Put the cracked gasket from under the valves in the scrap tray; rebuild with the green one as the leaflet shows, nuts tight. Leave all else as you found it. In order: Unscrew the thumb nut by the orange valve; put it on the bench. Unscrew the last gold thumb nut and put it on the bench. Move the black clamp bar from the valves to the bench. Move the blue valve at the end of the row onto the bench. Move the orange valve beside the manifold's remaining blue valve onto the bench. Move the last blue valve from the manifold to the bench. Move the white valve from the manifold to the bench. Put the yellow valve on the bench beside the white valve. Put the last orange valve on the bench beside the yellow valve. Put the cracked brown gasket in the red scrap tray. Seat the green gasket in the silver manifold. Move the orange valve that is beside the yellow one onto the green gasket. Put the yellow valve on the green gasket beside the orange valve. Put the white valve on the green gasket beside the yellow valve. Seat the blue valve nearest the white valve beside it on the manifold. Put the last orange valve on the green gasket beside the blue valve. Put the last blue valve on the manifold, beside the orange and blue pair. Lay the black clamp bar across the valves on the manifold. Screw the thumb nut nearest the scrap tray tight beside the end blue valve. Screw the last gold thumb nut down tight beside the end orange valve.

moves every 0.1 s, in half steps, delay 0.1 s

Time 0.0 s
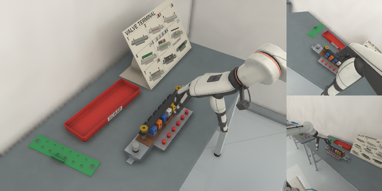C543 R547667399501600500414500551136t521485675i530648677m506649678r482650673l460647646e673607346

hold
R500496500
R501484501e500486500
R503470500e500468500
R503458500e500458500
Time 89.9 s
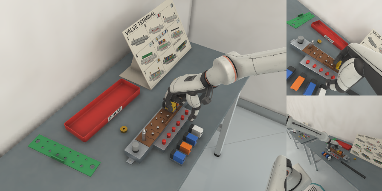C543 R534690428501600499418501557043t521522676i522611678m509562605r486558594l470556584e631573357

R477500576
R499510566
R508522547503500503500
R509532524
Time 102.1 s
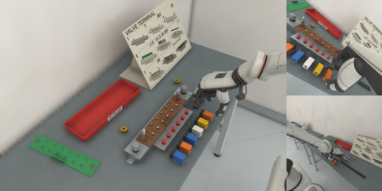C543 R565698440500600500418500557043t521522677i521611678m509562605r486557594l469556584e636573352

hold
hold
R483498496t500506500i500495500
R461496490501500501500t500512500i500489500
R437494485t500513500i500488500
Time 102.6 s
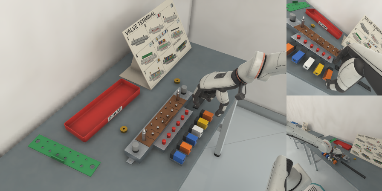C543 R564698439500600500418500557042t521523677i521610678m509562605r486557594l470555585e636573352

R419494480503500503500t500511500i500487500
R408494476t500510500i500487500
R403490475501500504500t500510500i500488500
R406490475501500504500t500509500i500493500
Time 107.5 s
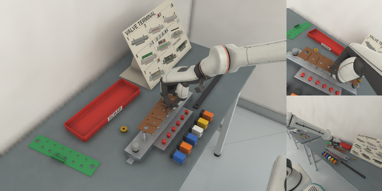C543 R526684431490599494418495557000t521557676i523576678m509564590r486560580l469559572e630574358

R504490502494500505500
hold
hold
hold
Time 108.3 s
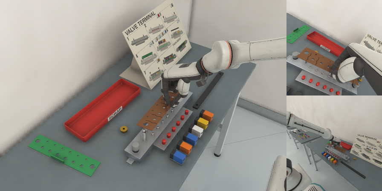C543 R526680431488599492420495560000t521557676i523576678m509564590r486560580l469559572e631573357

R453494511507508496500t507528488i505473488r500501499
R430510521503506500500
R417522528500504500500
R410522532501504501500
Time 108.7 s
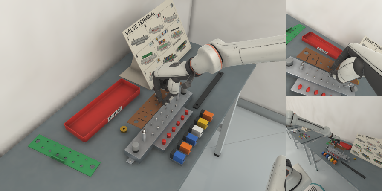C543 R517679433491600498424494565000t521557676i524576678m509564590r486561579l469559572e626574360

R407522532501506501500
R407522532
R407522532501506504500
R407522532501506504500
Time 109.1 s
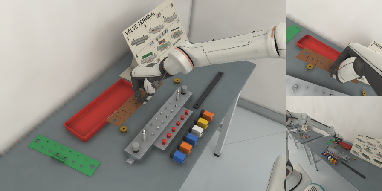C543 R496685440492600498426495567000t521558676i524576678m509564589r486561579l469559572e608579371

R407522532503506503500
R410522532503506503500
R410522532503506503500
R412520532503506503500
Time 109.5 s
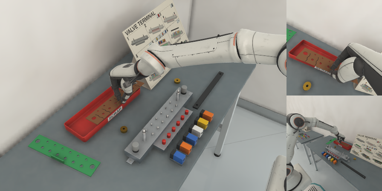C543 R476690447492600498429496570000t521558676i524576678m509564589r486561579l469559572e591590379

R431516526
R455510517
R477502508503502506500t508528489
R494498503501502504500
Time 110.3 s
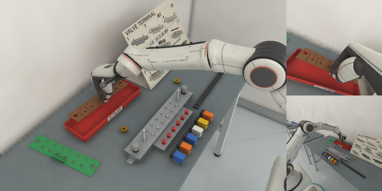C543 R459695453491600499432494573000t521558676i524576678m509564589r486561579l469559572e579602385

R503506500500498500500
R507520502501494499500
R508534503
R504540502503498500500
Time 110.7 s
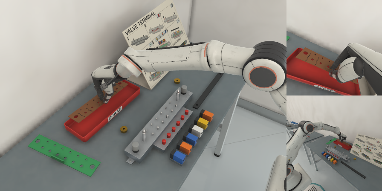C543 R460697453491600500430494571000t521558676i524576678m509564589r486561579l469559572e578602385

R503542500
R501538499
R504532499
R504522499
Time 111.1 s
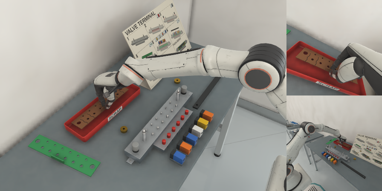C543 R460706453492600501429493570000t521558676i524576678m509564589r486561579l469559572e576605386

R504512499
hold
Rt509528488
hold
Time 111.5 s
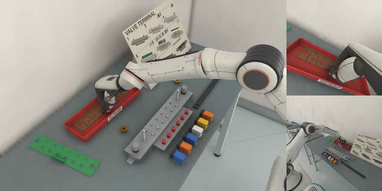C543 R460710453491600501429493570000t522557676i524576678m509564589r486561579l469559572e576606387

hold
R501500499t504515495i501486495
Rt499500500i500499500
Rt500499500i500501500
R503500500499500499500t501499500i501501500
Rt501498500i500502500
Rt501498500i500502500
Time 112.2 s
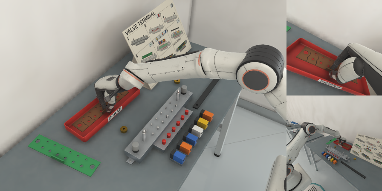C543 R460710453492600501429494570000t521555676i524578678m509563589r486561579l469559572e576606387

Rt501492500i499509500m500499506r500500504l501498505
Rt500493500i498510499r500498505l500498504
Ri498511499m500499511r500497510l501497508
Ri497507500l500499505
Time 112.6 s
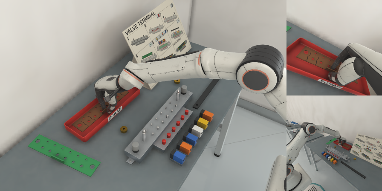C543 R461710453492600501429494570005t522548676i523586678m509562595r486559584l469557576e576606387

R501486501i499501500m500500507r500500505
R503464500i500497501r500500503l501500502
R501448499t500499500m500500503r500500503l501500502
R501444499m500500503l501500502
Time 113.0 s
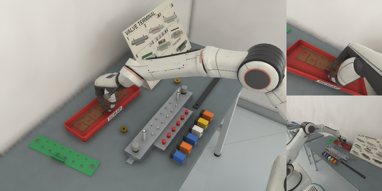C543 R461705453492600501429494570007t521547676i522588678m509562603r486558591l469556581e576605386

R501458499r500499502l500500503
R503480500i500499500
hold
hold
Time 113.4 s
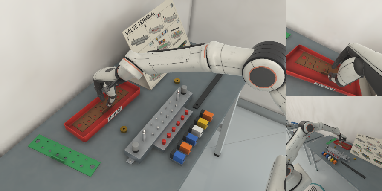C543 R461699453492600501429494570006t521547676i522586678m509562606r486557594l469556584e578602385

hold
B502503500
B508512500
R499498499 B516524500
B523535500
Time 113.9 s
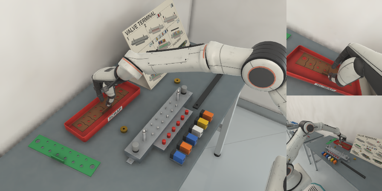C543 R459698452491600500429494570006t521547676i522586678m509562606r486557594l469556584e576602384

B528543500
B531547500
B532548499
B530545499
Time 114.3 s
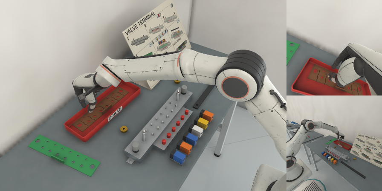C543 R439699443492600501429494570006t521547676i522586678m509562606r486557594l469556584e557603375

B525538500
B519528500
B511516500
hold
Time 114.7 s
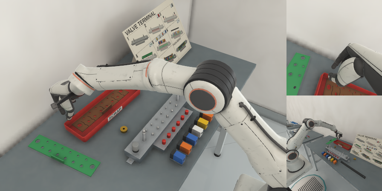C543 R421699434492600501429494571006t521547676i522586678m509562606r486557594l469556584e539602367

hold
hold
hold
hold
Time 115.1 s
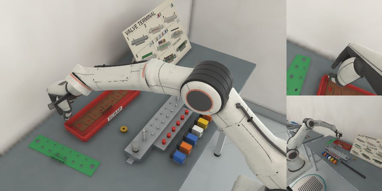C543 R420698434492600501429494571006t521547676i522586678m509562606r486557594l469556584e538602366

hold
hold
R502498487500510500500
R504500475500520500500
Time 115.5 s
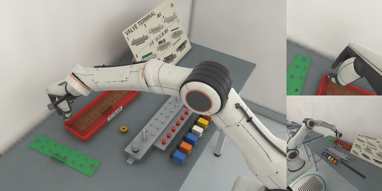C543 R420699434492600501430494571006t521547676i522586678m509562606r486557594l469556584e537602366

R502500460501530499500
R502502452500540497500
R501502439502552496500
R503502429502560496500
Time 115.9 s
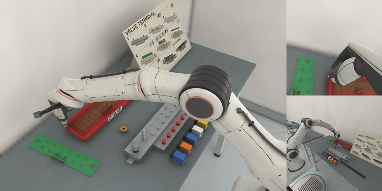C543 R420699425493600502451495587006t521547676i522586678m509562606r486557594l469556584e536601360

R503502424502564496500
R503504424500566494500
R502506425499564493500
R501506428499560493500
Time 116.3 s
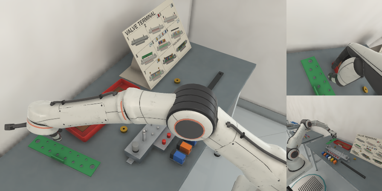C543 R421700409496600505497495600006t521547676i522586678m509562606r486557594l469556584e528606351

R504504434497556494500
R505504438497554494500
R503504451497542494500
R503506465497528497500
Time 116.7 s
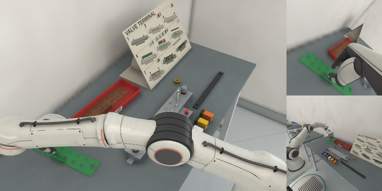C543 R421700395500600505537495593006t521547676i522586678m509562606r486557594l469556584e516622345

R505504482497516497500
hold
R506500500499500499500
hold
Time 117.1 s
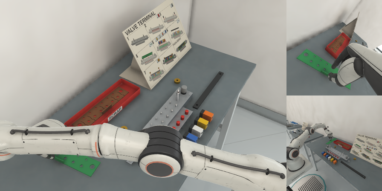C543 R421701392502600505546495589006t521547676i522586678m509562606r486557594l469556584e512633344

hold
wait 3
R504498502
hold
R504498502
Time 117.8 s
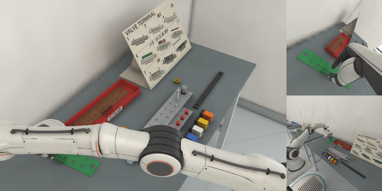C543 R421701392502600504546495589006t521547676i522586678m509562606r486557594l469556584e512632344

hold
hold
R501510499
R500522497
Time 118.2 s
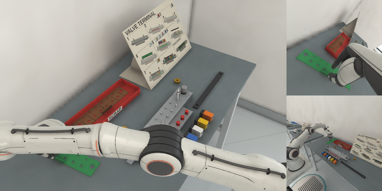C543 R421701392502600504546495589006t521547676i522586678m509562606r486557594l469556584e512632344

R497532497499498501500
R497534497
R500528500
R503520500
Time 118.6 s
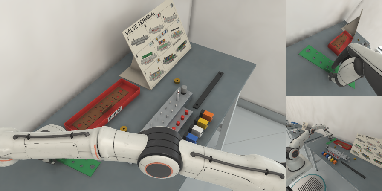C543 R420709391502600504545496589006t521547676i522586678m509562606r486557594l469556584e511634344

R503510500
R503502500
hold
hold
Rt500504500i501495500
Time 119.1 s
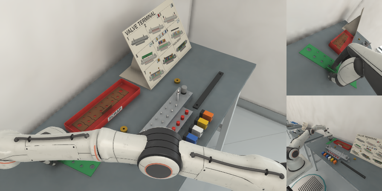C543 R420710391502600504545496589006t521547676i522586678m509562606r486557594l469556584e511634344

hold
Rt500504500i501494500
Rt500504500i500494500
Ri500494499
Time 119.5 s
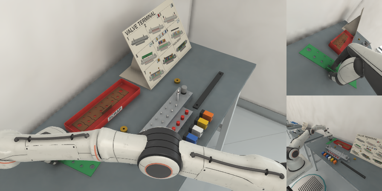C543 R420710392502600504545496589000t522551676i523582679m509562606r486557594l469556584e511634344

Rt500504500i501493499
Rt500504500i501494499
Rt500504500
Rt500503498i501495498m500500499
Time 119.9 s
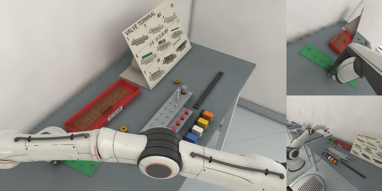C543 R420710392502600504545496589000t522554677i523577679m509562606r486557594l469556584e511634344

Rt501510496i502488495m500500496r500501497l501500497
Rt501517493i503482492m500499495r500500496
Rt501519493i503482492m500500495r500500496l501501496
R503488500i503483493m500500495r500500496l501501496
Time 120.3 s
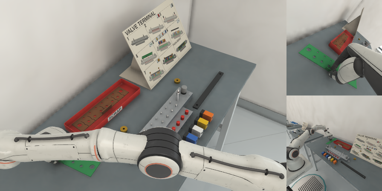C543 R420711391502600504545496589000t522555676i523575677m509562602r486557590l470556582e511634344

R503470500t502518494m500500496r500500496
R503446500m500500496r500501496l500501497
R503428500500498500500i503482493m500500496r500501496l500501497
R504414502500492500500
